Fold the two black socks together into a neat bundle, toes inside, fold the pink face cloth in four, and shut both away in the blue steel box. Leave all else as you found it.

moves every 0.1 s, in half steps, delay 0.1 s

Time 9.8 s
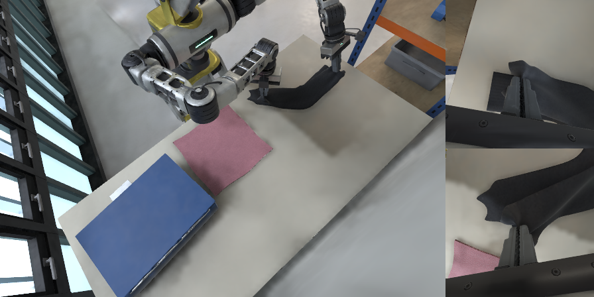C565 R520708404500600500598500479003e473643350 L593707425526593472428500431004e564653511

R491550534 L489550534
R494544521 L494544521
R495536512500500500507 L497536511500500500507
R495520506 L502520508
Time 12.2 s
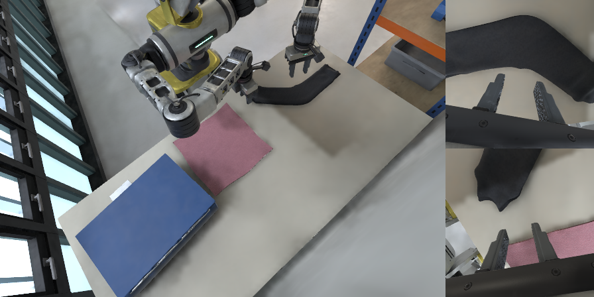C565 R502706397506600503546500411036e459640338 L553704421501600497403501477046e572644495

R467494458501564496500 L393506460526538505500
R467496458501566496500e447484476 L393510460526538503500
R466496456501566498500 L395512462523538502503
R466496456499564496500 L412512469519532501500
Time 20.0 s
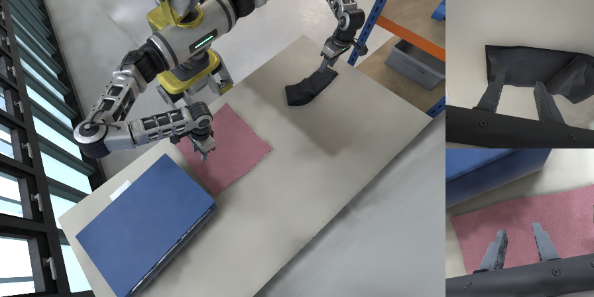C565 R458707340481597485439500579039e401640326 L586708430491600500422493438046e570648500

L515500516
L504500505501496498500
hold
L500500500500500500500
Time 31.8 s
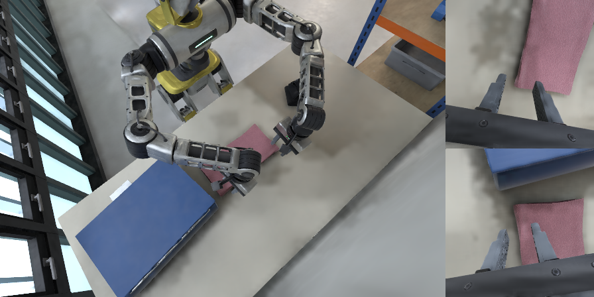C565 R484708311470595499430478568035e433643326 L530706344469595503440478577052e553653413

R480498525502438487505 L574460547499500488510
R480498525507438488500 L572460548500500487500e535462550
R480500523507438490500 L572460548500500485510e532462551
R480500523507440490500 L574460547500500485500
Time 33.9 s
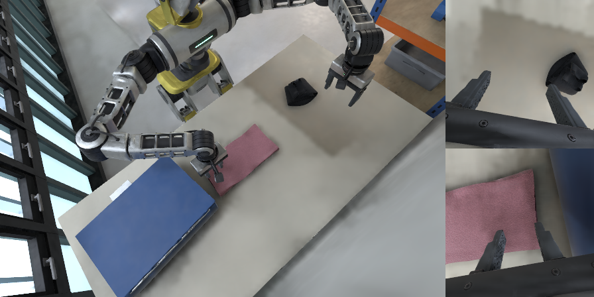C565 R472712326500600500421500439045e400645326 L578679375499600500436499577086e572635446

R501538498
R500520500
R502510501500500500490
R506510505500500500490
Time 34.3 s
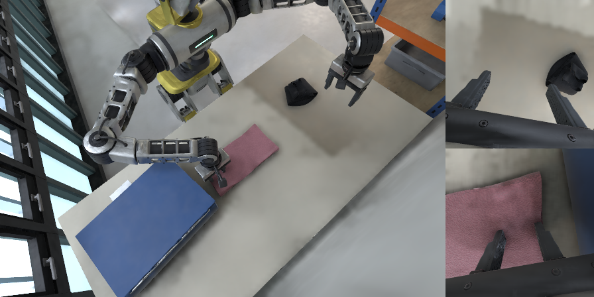C565 R473720325500600500421500438045e402649325 L578679375499600500436500577086e572635446

R509510508501500502490
R512510511502500499490
R512510511502500499490
R510510512500500500490
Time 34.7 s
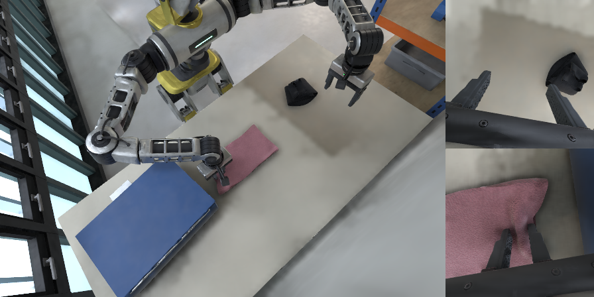C565 R475720326500600499421500438025e404649325 L578679375499600500436499577086e572635446

R507510510501500502491
R504510507502500501491
R501510504502500499494
R501510502502500499494
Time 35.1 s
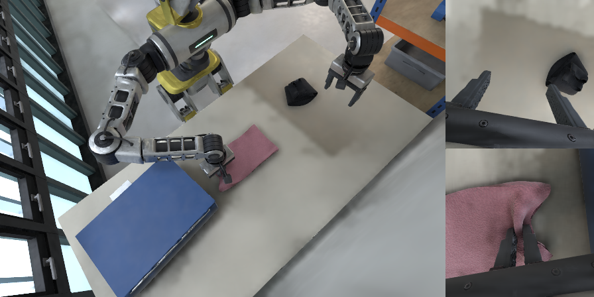C565 R476720328500600499421500438011e406649324 L578679375499600500436499577086e572635446

R499510502502500499495
R499510502500500500495
R499510502501500502495
R501500504
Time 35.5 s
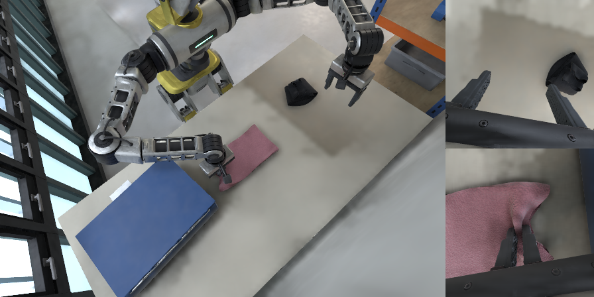C565 R476720328501600499421500438010e406649324 L578679375499600500436499577086e572635446

R506474507499500504500e515478500
R514446513494498508500e529466500
R528428523491498511500e548460501
R541428534488498516500
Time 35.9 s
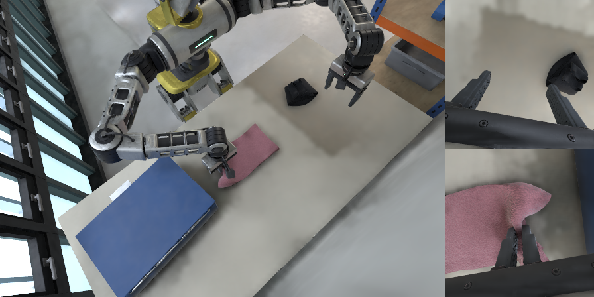C565 R479713330496600496422495437009e409645324 L578679375499600500436499577086e572635446

R556440542487498518500
R565456552487498518500
R569474557484498517500
R571492558484498517500
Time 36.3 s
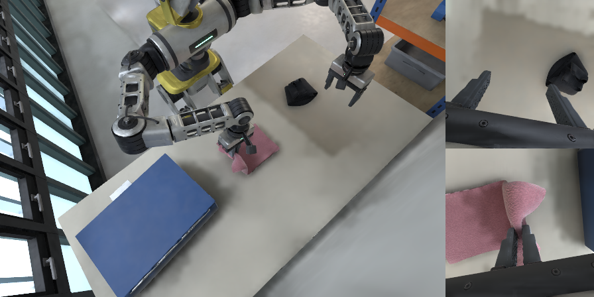C565 R491701340483598486425478438009e429636326 L578679375499600500436499577086e572635446

R571512558483498520500
R565528558483498522500
R556544550481496520500
R545556539481496520500
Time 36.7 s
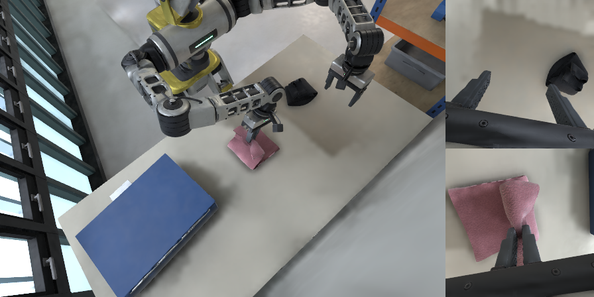C565 R506704353469591474431459441009e456636337 L578679375499600500436499577086e572635446

R531560526481496520500
R517550516484498517510
R509524510492500509506
R508502506498500501512
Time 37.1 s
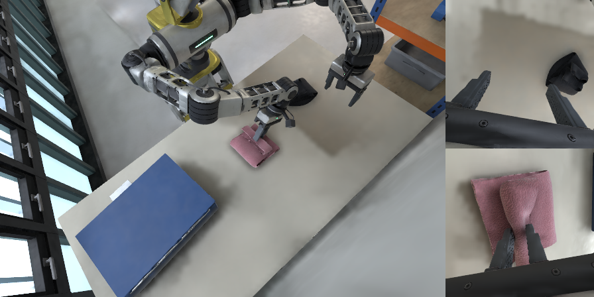C565 R512716358457582462439442446020e473645350 L578679375499600500436499577086e572635446

R507496504
R506496505
R503498503
hold
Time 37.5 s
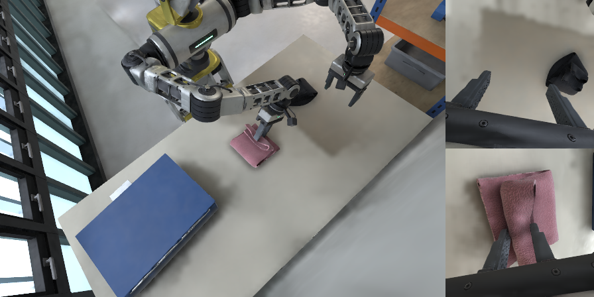C565 R513715359457582462439443446031e475645352 L578679375499600500436499577086e572635446

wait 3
R514476513
R522450519500498500508
R492438488500496494500e478436490
R453440447500496485512e433416449
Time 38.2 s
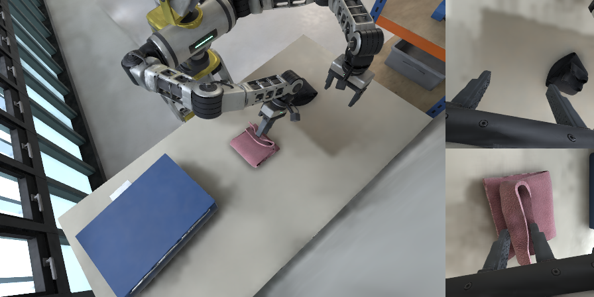C565 R516709361458582462439443445036e476643354 L578679375499600500436499577086e572635446

R425446430501496483500e402426428
R416454433501496483508
R411460436499496484500
R405466440499496484507
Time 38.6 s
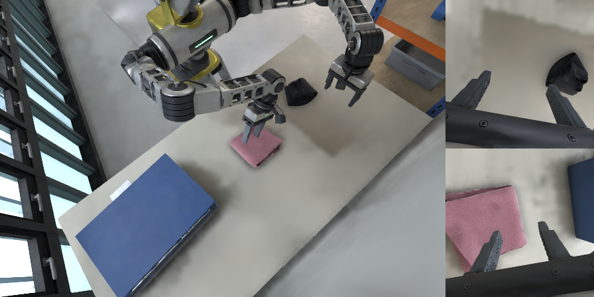C565 R502698348469587460434451443056e457627341 L578680375499600500436499577086e572635446

R402474443501496483500
R399478446502494485508
R396480451502494485500
R397482453501496483508
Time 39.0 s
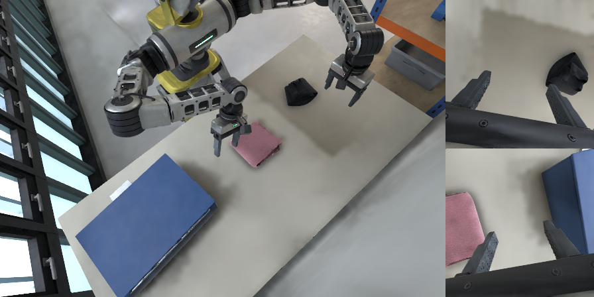C565 R481691336483590460431460440071e426623330 L578679375499600500436499577086e572635446

R393486456500496485500e334532511
R392488457500496485508e334550530
R393490460502496485500e337572547
R389492463502496485508
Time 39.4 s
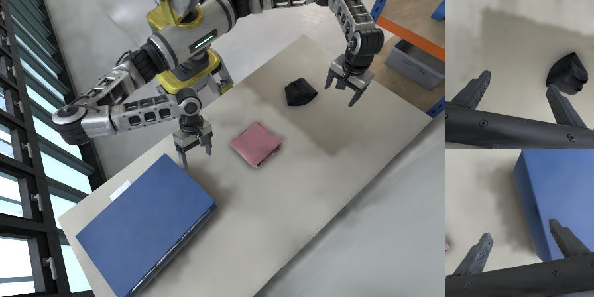C565 R457688326496592460428470437087e389630332 L578679375499600500436499577086e572635446

R387492464502494485500
R388492466502496485507
R387492470502496485500
R384492473502496485500
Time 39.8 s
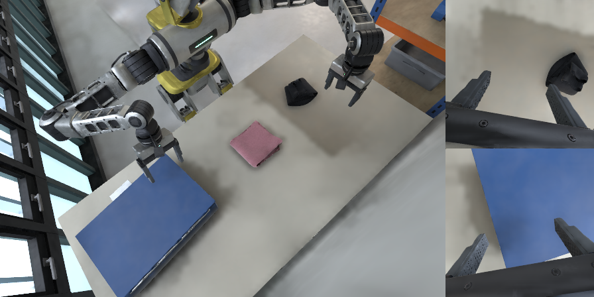C565 R433686318510592462428480434102e360655350 L578679375499600500436499577086e572635446

R383494478504496484500
R384494482504496484500e473556593
R383490486504496484500e472522589
R385488492504496484503e477504578
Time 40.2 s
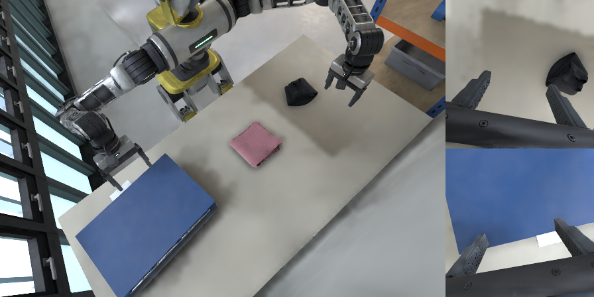C565 R409684313523590464429491431102e350675372 L578679375499600500436499577086e572635446

R404488499503496489500e485498556
R430490502502496491500e490492538
R463494500e494492521
hold
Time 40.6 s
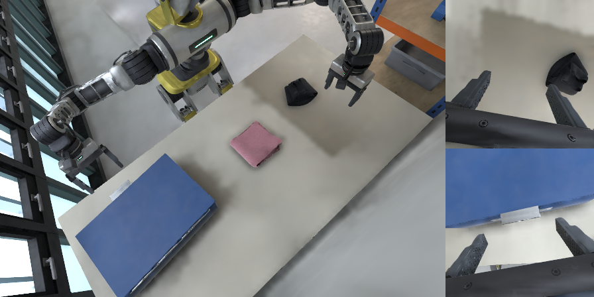C565 R388682313534588467431500428105e347675385 L578679375499600500436499577086e572635446

hold
hold
R522542489
R542582481
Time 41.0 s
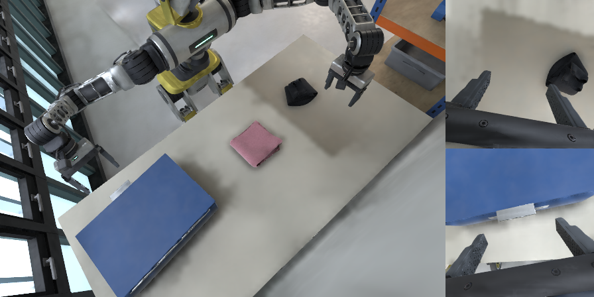C565 R387682313534588467431500428105e346674386 L578679375499600500436499577086e572635446

R540580480e502512506
R527558484500502500470e503510497
R514530490
R503510497
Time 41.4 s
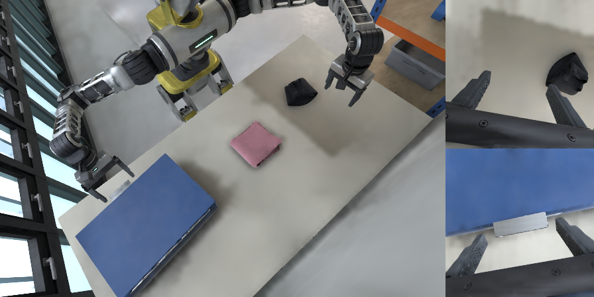C565 R394697309534588467430500428105e347676387 L578680375499600500436499577086e572635446

hold
hold
R503500503500498500493
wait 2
R504472501497498497500
R508442498494498493504
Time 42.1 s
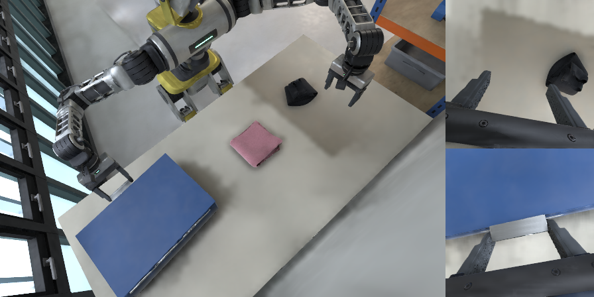C565 R394698308533588467430500429080e347676387 L578679375499600500436499577086e572635446

R514412492490498488500e503494474
R519396486486500487500e506494463
R527390480483498486500e507488454
R533392472485498486500e509476445
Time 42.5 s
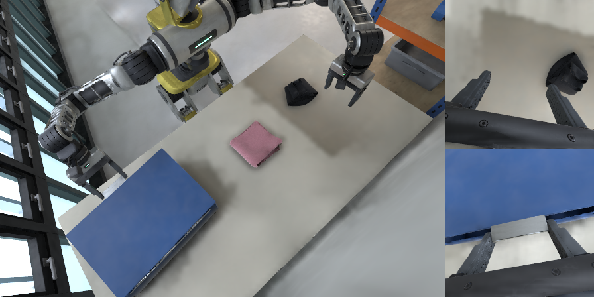C565 R396682306539584462430500429080e347674382 L578679375499600500436499577086e572635446

R542396465487500485500e511468438
R547400459485500486500e515464437
R553406453485498486500e516460441
R558410450483498486500e521454442
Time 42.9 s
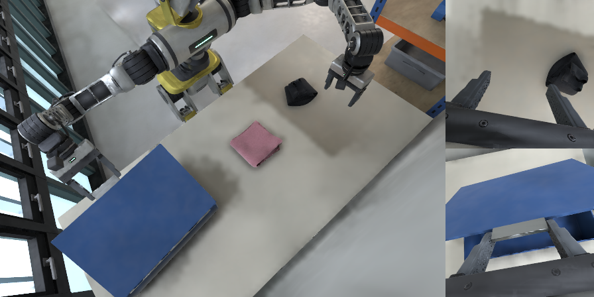C565 R404660299547576454430500429080e350667369 L578679375499600500436499577086e572635446

R563418444483498486500e524458445
R568424441485498484500e530458445
R571434438485498486500
R575440435483498486500
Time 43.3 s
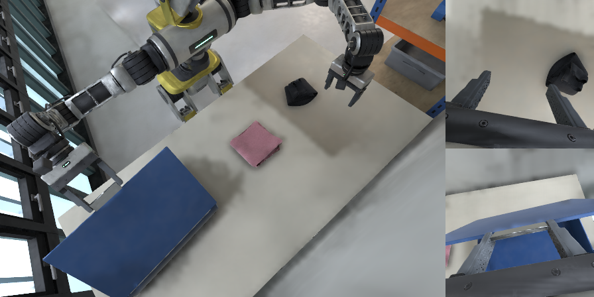C565 R416643286554566447430500429080e355658356 L578679375499600500436499577086e572635446

R578450431485498484500
R581460428485500484500
R581470428485498486500
R580480431486498487500
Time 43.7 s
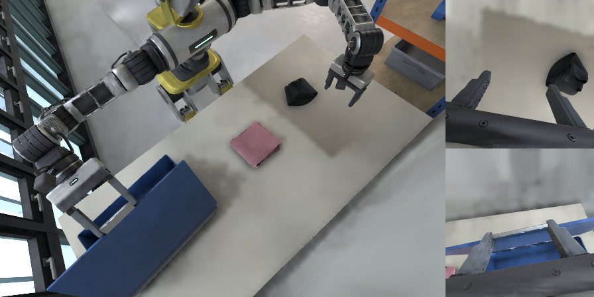C565 R432633271560554441430500429080e363648346 L578679375500600500436499577086e572635446

R573488437486500487500
R562494449488498489524
R538494472491498492500
hold
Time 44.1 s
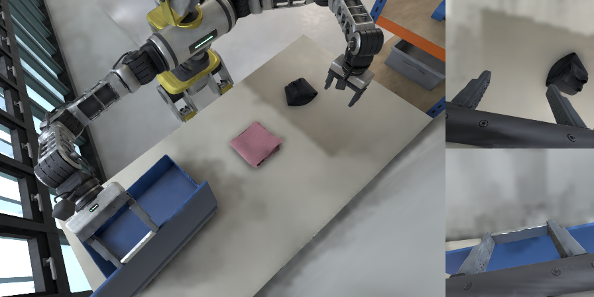C565 R447631256564544437430500429080e372644339 L578679375500600500436499577086e572635446

hold
R498500501
hold
hold
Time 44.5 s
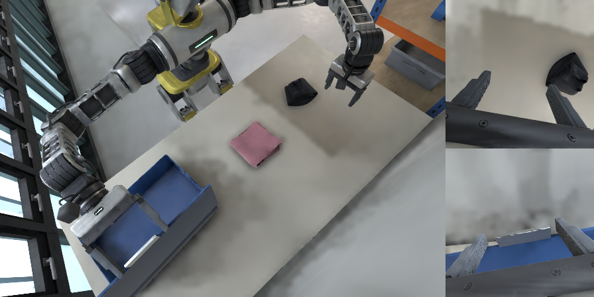C565 R449631256565542437431500428104e373644339 L578679375499600500436499577086e572635446

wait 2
R472482527
R453472553502502501493
R483506570509502510500
R530556575518502520492
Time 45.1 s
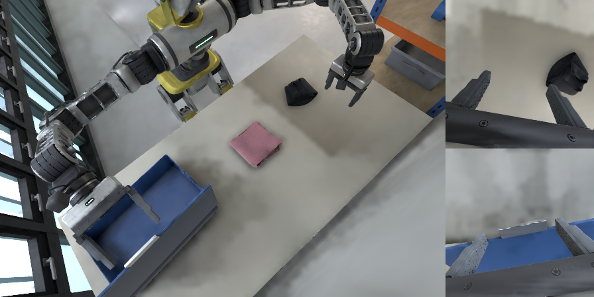C565 R443627262565542437430500429098e369645341 L578679375499600500436499577086e572635446

R553578576523504522500
R553580576523504522493e507490496
R553578576523502522500
R553576576523502520492
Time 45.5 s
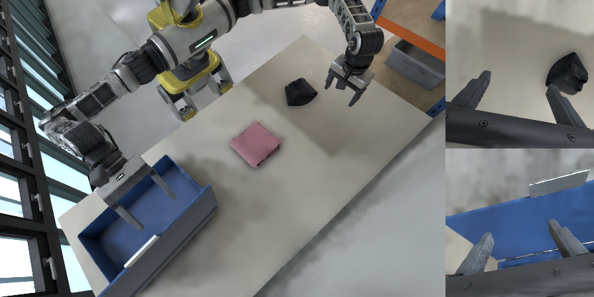C565 R452642278555560443428500430083e368645342 L578679375499600500436499577086e572635446

R551580577523504522500
R551578577523504522493
R551578577525502520500
R551578575525502520493e550478473
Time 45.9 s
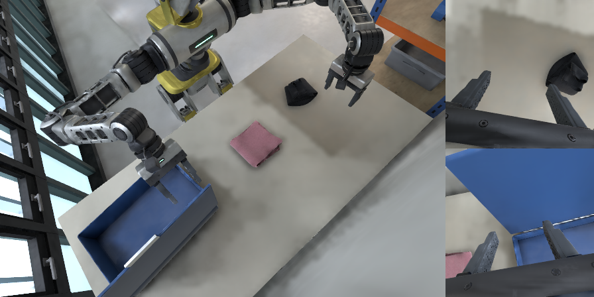C565 R463659295542577453426499433068e375642337 L578679375499600500436499577086e572635446

R551576575525504520500e561474472
R551576577525504520493
R551578577525504520500
R551578577525502520496
